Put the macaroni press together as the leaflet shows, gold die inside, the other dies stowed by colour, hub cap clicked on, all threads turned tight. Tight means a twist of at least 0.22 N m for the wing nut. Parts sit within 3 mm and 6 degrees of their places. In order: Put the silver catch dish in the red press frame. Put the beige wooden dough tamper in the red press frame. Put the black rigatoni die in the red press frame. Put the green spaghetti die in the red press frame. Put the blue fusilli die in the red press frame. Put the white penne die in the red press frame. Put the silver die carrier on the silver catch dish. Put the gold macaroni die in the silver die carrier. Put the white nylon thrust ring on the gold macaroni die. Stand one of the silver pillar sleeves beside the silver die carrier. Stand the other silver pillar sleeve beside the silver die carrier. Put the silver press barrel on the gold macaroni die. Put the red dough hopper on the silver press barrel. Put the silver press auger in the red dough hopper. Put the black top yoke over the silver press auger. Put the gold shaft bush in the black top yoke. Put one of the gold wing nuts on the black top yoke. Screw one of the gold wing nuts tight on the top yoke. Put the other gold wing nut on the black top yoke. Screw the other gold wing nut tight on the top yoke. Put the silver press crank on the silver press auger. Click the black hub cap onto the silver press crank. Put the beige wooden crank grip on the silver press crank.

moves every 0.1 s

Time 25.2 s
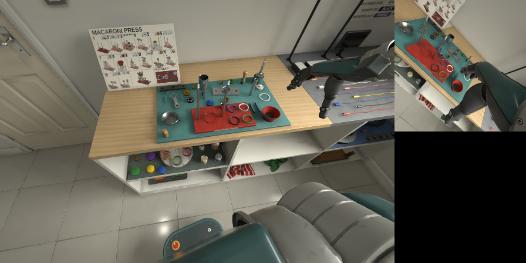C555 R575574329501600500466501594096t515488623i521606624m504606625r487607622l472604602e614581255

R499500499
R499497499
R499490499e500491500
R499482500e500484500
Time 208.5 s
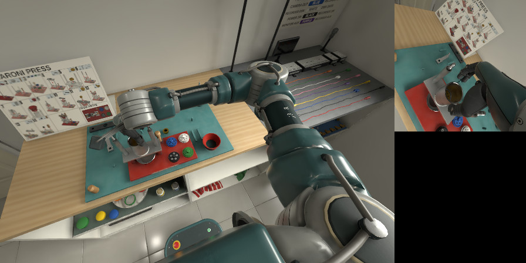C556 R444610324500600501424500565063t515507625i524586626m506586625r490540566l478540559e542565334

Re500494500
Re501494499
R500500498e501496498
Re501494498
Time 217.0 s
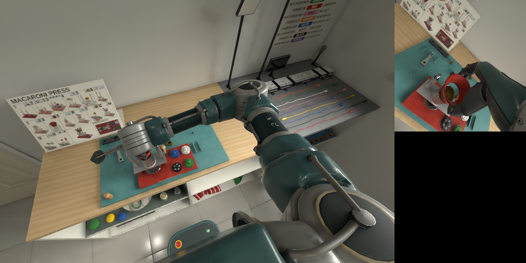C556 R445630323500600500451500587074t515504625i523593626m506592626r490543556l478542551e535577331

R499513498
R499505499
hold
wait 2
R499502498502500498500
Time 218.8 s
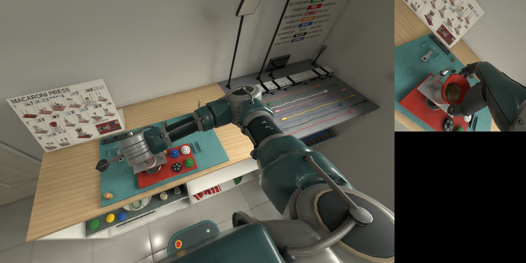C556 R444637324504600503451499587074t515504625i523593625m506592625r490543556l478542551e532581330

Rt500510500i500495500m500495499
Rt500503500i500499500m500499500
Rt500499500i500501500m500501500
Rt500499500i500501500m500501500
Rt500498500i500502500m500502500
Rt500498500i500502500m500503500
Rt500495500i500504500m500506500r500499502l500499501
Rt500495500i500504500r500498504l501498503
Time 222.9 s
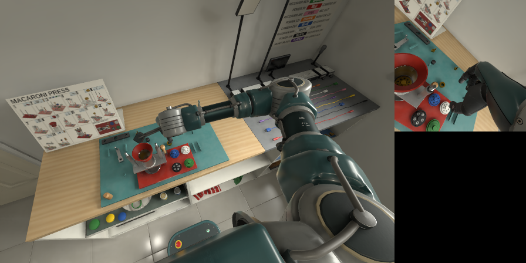C556 R469633343503600502455499589028t515516624i515574625m506544575r490540566l479539559e559573328

R537505536500503500500t500509500i500496500e538492488
R535505538500503501500t500508500i500496500e533491488
R532505541t500499500
R529505543500502500500t501504499i501491499m500500498r500500499l500501499
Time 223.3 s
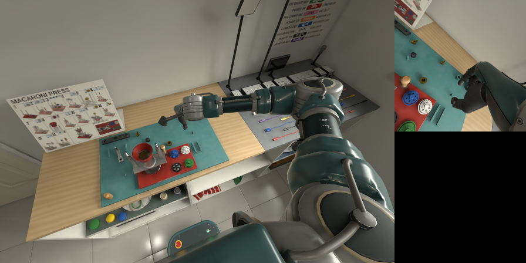C556 R484636360502600502458499591019t515522624i516569625m506544574r490540566l479539559e573570323

R526504545500503500500t500503500i500497500m500500499r500500501l500501500
R523504547500503501500t500507499i500496499r500501500
R519503548500503501500t499500500i499502500m500500501r500500501
R516503549t500502500i500498500
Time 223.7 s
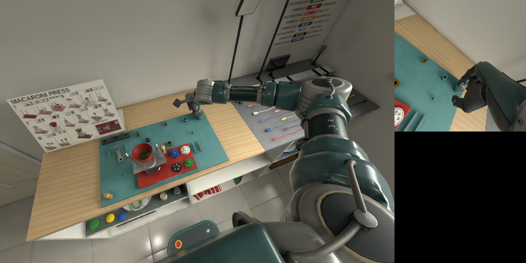C556 R494638380501600500462500592013t515527624i516566625m506543574r490540566l478540559e576569322

R513502550500502500500t501506499i501493499m500500498r500500498l501500498e488497507
R513503550500503500500t500501500i499500500m500500501r500500499l501499500e485497508
R513504549501503501500t500498501i499504501m500500501r499500500e481501509
R512506545501503501500r500500501l500500501
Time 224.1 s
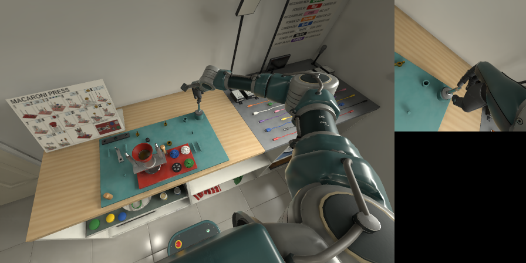C556 R500640402500600500465501594012t515528624i515566625m506543574r490540566l479539559e570568325

R509509532
R505511518t500499500
R502508507
hold
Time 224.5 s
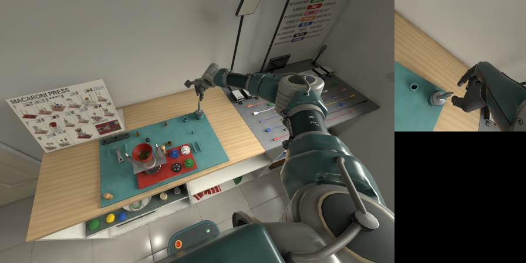C556 R503644409500600499466501594014t515526625i515567626m506543574r490540566l479539559e564570327

hold
hold
hold
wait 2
R498499497
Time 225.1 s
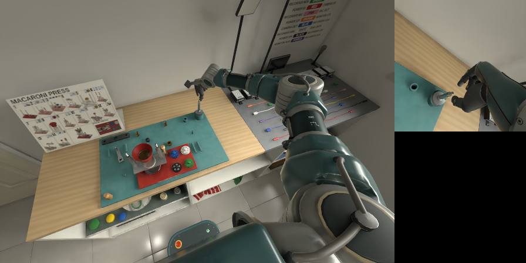C556 R503644409500600500466500594014t515526625i515567626m506543574r490540566l479539559e564571327

hold
R499499498
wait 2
R500505498t500503499i500497499
R500510497t501508498i501492498m500500498r500500499l500500499
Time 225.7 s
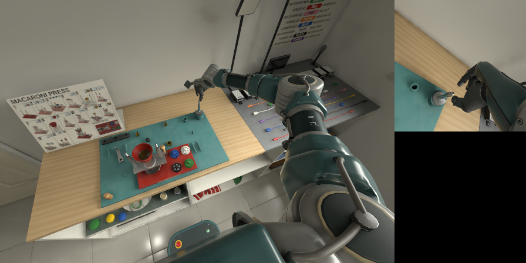C556 R502645409500600500466500594013t515527624i515566625m506543574r490540566l479539559e564571327

R500513497t500502500i500498500m500500499r499500500l500500501
R500513498500501500500t500505499i500495499m500500499r500500499l500500499
R500515498t500509498i501492498m500500497r500500497l500500497
R499516498t500499500i500501500m500500501r500500501l501500500
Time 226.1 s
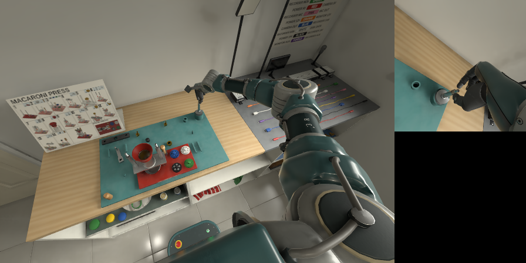C556 R503651409500600499467500594002t515534623i516559624m506543572r490540564l478539558e562574327

R499517498t499495502i499505502l500500501
R499517498t500493502i499507502r500500502l500500502
R500511499t500497501i499503501
R500506498
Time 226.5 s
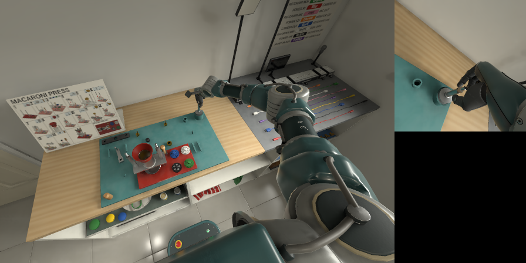C556 R503658409500600499467501594010t515529625i515564626m506543574r490540566l478539559e560578326

hold
hold
hold
Rt500506500i501494500
hold
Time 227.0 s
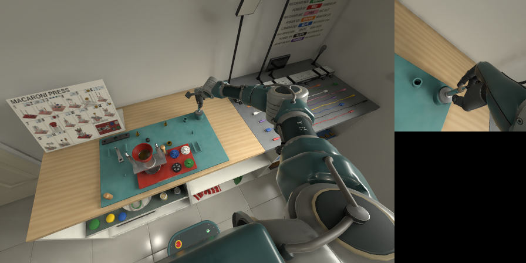C556 R503659409500600499467500594008t515530625i515563626m506543574r490540566l478539559e560578326

Rt500506500i501493500
Rt500501500i501495500
Rt500505498i501494498
Rt501511496i502490496m500500497r500500497l501500498
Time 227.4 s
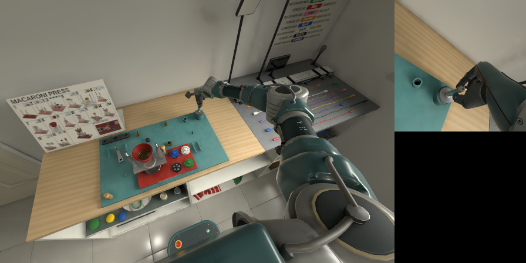C556 R503659409500600500467500594003t515533625i516558626m506543574r490540566l478539559e560578326

Rt502515495i502488495
Rm500500497r500500497l501500497
Rt501514496i501487495m500500497r500500497
Rm500500497r500500497l501500498
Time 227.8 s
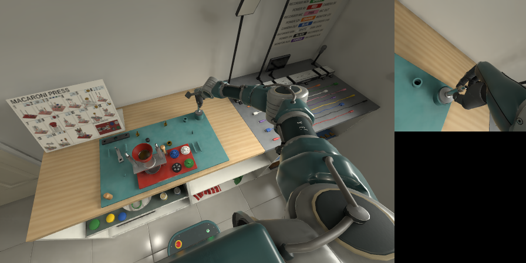C556 R503659409500600499467500594001t515534624i516558626m506544570r490540562l479539556e560578326

Ri502486495m500500497r500500497l500500498
Rt502514495m500500497r500500497l500500498
Rt502515495m500500497l500500498
Rm500500497r500501497l500501498
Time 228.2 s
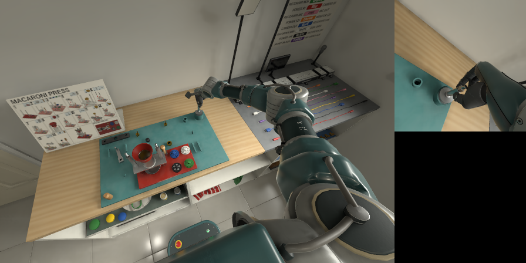C556 R503659409500600499467500594001t515535624i516558626m507544566r490540559l479539554e560578326

Rm500500497l500501498
hold
R500498498m500501498r499501499l500501499
hold
hold
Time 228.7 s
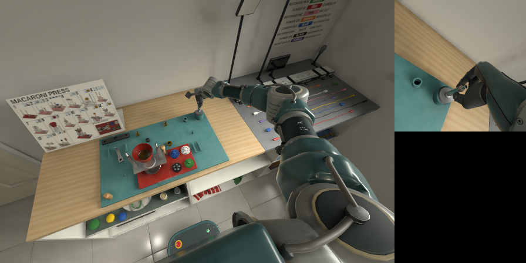C556 R503659409500600499467500594002t515535624i516558626m507545563r490541557l478541551e560578326

Rr500502499l500501499
R499497498
R499491498
R499484499e502491503
R500478498
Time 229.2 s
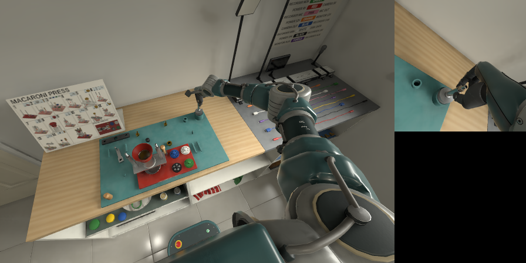C556 R502655409500600500467500594002t515535624i516558626m507545563r490543556l478542551e561576327

R500474497
R499473497
R496474494
R490476484
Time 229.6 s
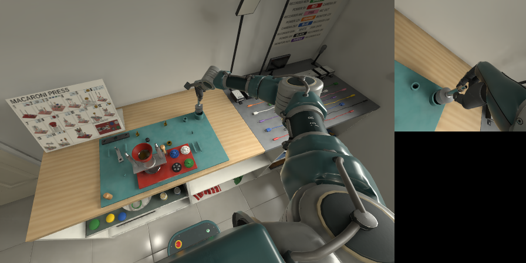C556 R502645408500600500467500594002t515535624i516558626m507545563r490543556l478542551e565571327

R482476473
R477476465e508489499
R474475461e504487501
R473474459499501500500e502490501
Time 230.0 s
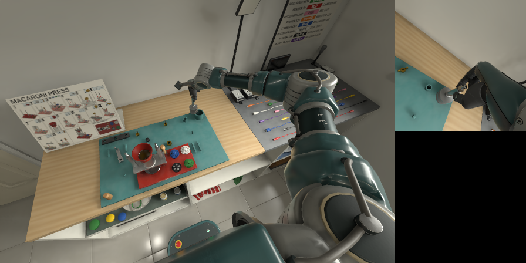C556 R495636397500600500467500594002t515535624i516558626m507545563r490543556l478542551e569566326

R472474458e498494502
R472474459e496492503
R472474459500500499500
R472474459
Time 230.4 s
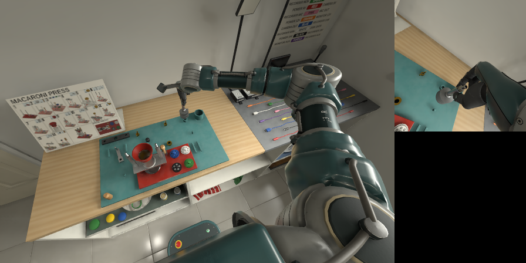C556 R483625381500600500468500595002t515535624i516558626m507545563r490543556l478542551e568563327

R472474459
R473474459499501500500
R473474459e482491507
R472473459e478489508
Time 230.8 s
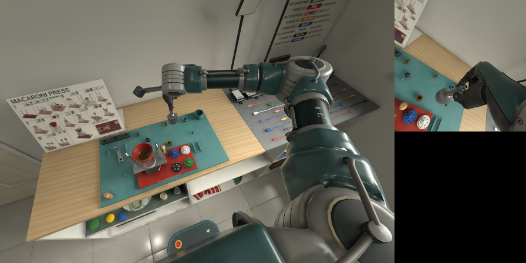C556 R470613362500600500469500595002t515535624i516558626m507545563r490543556l478542551e561560330

R472474459e474489508
R473475459e470489507
R473476459500501500500e468488507
R472480457
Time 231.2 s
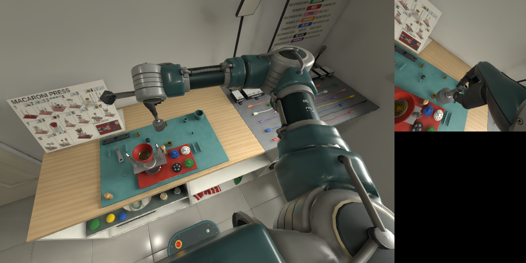C556 R460604347500600500469500595002t515535624i516558626m507545563r490543556l478542551e549555333

R471485456
R471495459
R475510462
R482524472
